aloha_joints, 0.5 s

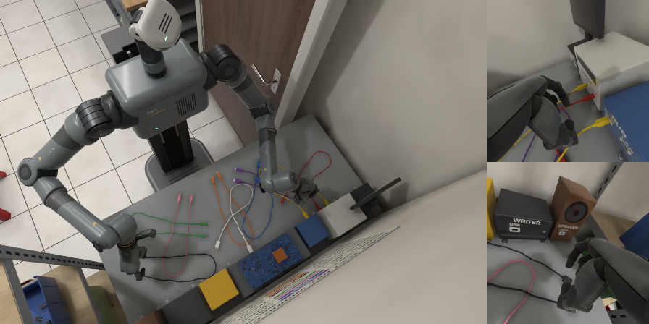R joints -10 61 1 119 -146 74 -112, 469 -346 99, 6 16 -99, 76 -65 -5, 16, tips 17 24 107, 26 68 109, 6 44 75, -13 40 67. L joints 18 29 -25 98 -2 -104 123, 582 314 91, 31 -8 -95, 3 -99 10, 13, tips 17 -26 108, 26 -67 109, 6 -44 74, -13 -40 67. Torso joints 747. Base. Camera 674 -149 1342, -26 25 -93, 53 84 7
[0.319, 0.506, -0.441, 1.714, -0.031, -1.811, 2.141, 0.13, 0.017, -0.026, 0.108, 0.026, -0.067, 0.109, 0.006, -0.044, 0.074, -0.013, -0.040, 0.067, -0.172, 1.063, 0.022, 2.085, -2.554, 1.290, -1.947, 0.17, 0.017, 0.024, 0.107, 0.026, 0.068, 0.109, 0.006, 0.044, 0.075, -0.013, 0.040, 0.067, 0.747, 0.000, 0.000, 0.000]

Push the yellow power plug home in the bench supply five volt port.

[0.397, 0.481, -0.232, 1.454, 0.092, -1.769, 2.213, 0.14, 0.018, -0.025, 0.108, 0.026, -0.066, 0.109, 0.006, -0.044, 0.074, -0.013, -0.040, 0.067, -0.171, 1.073, -0.044, 1.981, -2.721, 1.405, -1.708, 0.16, 0.017, 0.024, 0.107, 0.026, 0.069, 0.109, 0.006, 0.044, 0.075, -0.013, 0.040, 0.067, 0.748, 0.000, 0.000, 0.000]
